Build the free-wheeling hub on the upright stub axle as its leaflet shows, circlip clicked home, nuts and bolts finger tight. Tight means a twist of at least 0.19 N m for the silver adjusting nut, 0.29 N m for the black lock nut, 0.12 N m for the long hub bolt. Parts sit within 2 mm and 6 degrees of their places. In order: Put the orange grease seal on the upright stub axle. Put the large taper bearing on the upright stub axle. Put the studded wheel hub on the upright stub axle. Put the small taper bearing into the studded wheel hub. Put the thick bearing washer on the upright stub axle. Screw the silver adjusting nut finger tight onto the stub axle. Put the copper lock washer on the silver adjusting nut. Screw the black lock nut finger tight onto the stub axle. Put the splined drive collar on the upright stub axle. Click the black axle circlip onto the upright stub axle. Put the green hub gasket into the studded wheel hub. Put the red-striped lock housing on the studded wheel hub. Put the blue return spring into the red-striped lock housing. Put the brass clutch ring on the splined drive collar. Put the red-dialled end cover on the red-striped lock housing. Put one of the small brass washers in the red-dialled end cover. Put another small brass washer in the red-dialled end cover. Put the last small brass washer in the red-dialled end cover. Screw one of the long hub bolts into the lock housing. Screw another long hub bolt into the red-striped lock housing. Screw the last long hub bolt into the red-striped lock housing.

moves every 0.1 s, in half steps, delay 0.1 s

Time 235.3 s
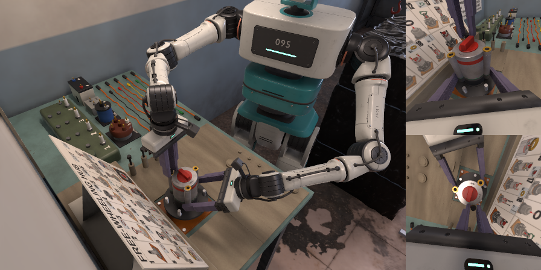C542 R477655380500600500438501422029e468600453 L491677376417550524528500596095e619638380

R500486500500500500500
R500476500500492500500
R500480500498454501500e496482501
R500492500500414500500e497484503
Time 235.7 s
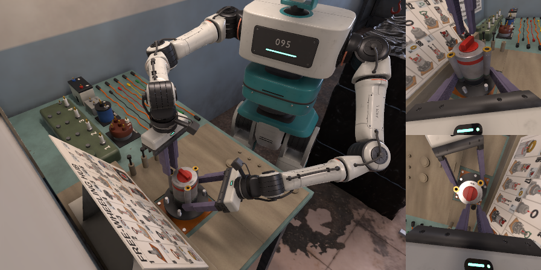C542 R478652380500600500444500417020e468597453 L491677376417550524528500596095e619637380

R498500501500394500500
R500500500500390500500
R501500502500388500500
R500500500500388500500
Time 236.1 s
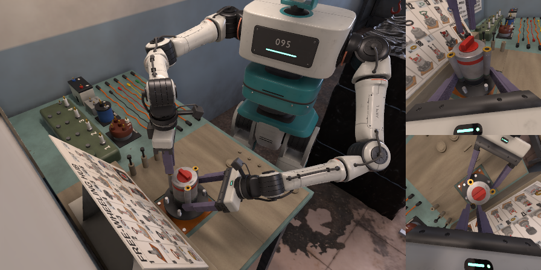C542 R477651380500600500519500402020e468596454 L491677376417550524528500596095e619637380

R500500500500390500500e500490500
R500500500500390500500
R500500500500390500500
R500502500500390500500
